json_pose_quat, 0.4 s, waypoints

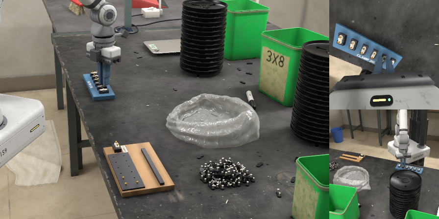R 291 348 805, -1 -1 -100, 93 -36 0, 9. Camera 919 -1003 1385, -27 87 -42, 95 31 3
{"arm": {"position": [0.291, 0.348, 0.805], "rotation": [0.001, 0.824, 0.567, -0.004], "gripper": 0.009}}

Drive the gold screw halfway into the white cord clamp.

{"arm": {"position": [0.291, 0.348, 0.807], "rotation": [0.002, 0.683, 0.730, -0.004], "gripper": 0.010}}
